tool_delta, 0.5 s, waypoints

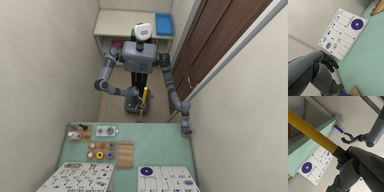R 40 1086 370, -20 0 -98, 98 -1 -20, 32, tips 17 -10 123, 24 37 69, 6 39 66, -13 37 60. L 419 1081 218, 25 91 -33, 20 28 94, 45, tips 17 -16 123, 26 -77 124, 6 -77 125, -15 -77 121. Base. Camera 2051, 6 90 44, 100 -6 0

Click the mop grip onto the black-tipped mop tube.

R565497499503501499501t500500500i500499501m500502497r500503497 L425499511471501498501t500500500i500500500r500500500 B500500500
